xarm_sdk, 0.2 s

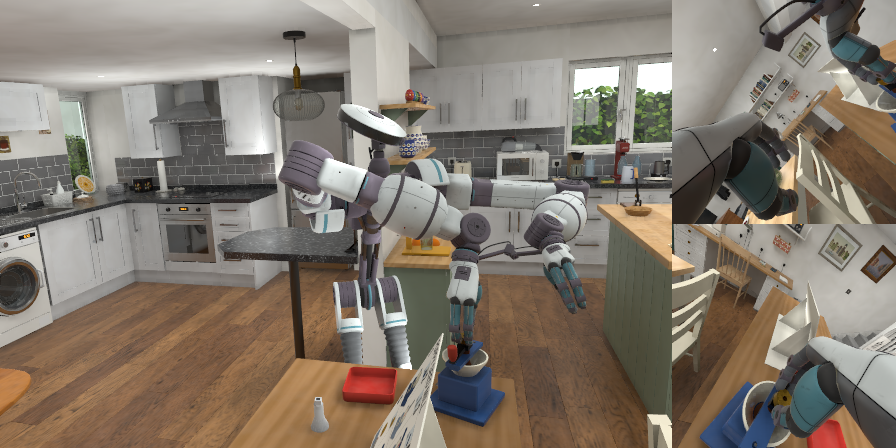R 722 28 182, 0 -1 -100, 77 -64 0, 22, tips 22 37 152, 34 79 154, 9 80 153. L 743 297 231, 57 7 -82, -75 43 -49, 45, tips 21 -25 153, 33 -91 155, 9 -90 154. Base. Camera 1728 -460 691, -96 18 -20, 19 98 -5
right.set_servo_cartesian([721.5, 27.8, 182.2, 179.8, 0.3, 50.5])
right.set_gripper_position(159)
right.move_thumb(22.4, 36.8, 152.4)
right.move_index(33.7, 79.1, 153.6)
right.move_middle(8.7, 79.7, 153.4)
left.set_servo_cartesian([743.0, 296.6, 230.7, -149.0, 17.6, -109.6])
left.set_gripper_position(324)
left.move_thumb(21.3, -24.9, 153.2)
left.move_index(33.4, -90.9, 154.5)
left.move_middle(9.0, -90.4, 154.4)
base.move(0.0, 0.0, 0.0)

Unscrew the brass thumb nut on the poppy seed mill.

right.set_servo_cartesian([721.6, 26.1, 182.0, 179.5, -0.4, 78.0])
right.set_gripper_position(52)
right.move_thumb(22.4, 52.0, 148.1)
right.move_index(33.0, 74.3, 152.3)
right.move_middle(8.1, 73.6, 151.1)
left.set_servo_cartesian([743.5, 296.0, 230.8, -149.1, 17.7, -109.6])
left.set_gripper_position(325)
left.move_thumb(20.9, -24.8, 152.7)
left.move_index(33.6, -90.5, 153.8)
left.move_middle(8.8, -90.4, 154.0)
base.move(0.2, 0.0, 0.0)
